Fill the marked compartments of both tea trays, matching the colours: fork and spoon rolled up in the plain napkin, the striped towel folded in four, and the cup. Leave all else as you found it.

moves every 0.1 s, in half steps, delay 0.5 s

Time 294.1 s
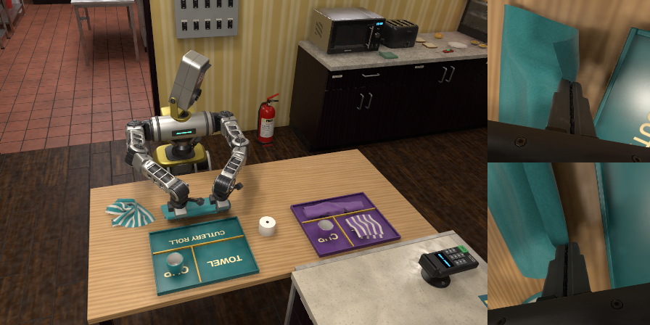C536 R442790540490593534527536411002e401737575 L483790552490593534527536411001e500743604

hold
hold
hold
R500498500500500500521 L500500500500500500521
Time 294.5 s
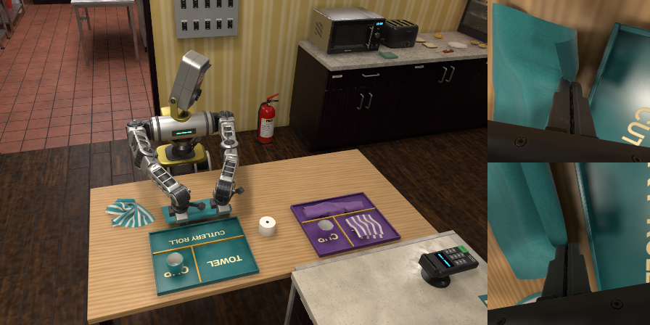C536 R443792537490593535527536411002e406740576 L484791550490593534527536411001e491744603

hold
R500500500
hold
hold
hold
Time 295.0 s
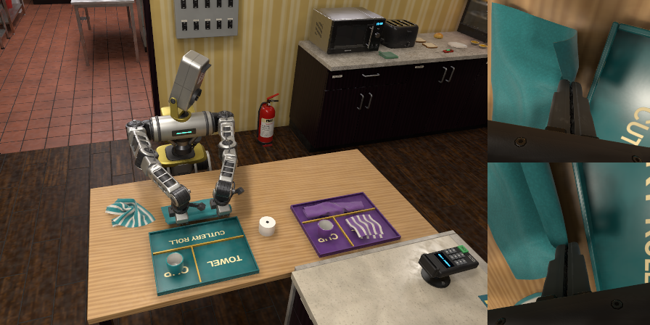C536 R443792537490593535527536411002e406740576 L484791549490593534527536411001e491744603

hold
hold
hold
hold
